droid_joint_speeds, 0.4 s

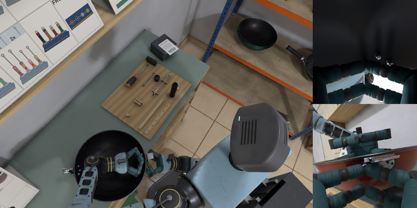R joints -26 -5 -42 88 136 -38 -58, 273 190 62, 50 81 31, 87 -47 -16, 0, tips 19 -7 109, 19 8 109, -19 6 111, -19 -7 112. L joints 68 75 -107 105 -21 77 -35, 270 179 98, -45 -87 -18, 89 -46 1, 0, tips 19 7 109, 19 -7 108, -19 -5 108, -19 5 108. Torso joints 726. Base. Camera 105 348 1090, 32 -34 -88, -60 -80 9

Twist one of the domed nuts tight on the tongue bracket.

[0.00, 0.00, 0.00, 0.01, 0.00, 0.01, 0.00, 1.00, 0.000, 0.000, 0.000, 0.000, 0.000, 0.000, 0.000, 0.000, 0.000, 0.000, 0.000, 0.000, 0.06, -0.17, 0.11, -0.06, -0.42, 0.28, -1.79, 1.00, 0.000, 0.012, 0.010, 0.000, -0.016, 0.014, 0.000, -0.014, 0.012, 0.000, 0.015, 0.013, -0.003, 0.000, 0.000, 0.000]
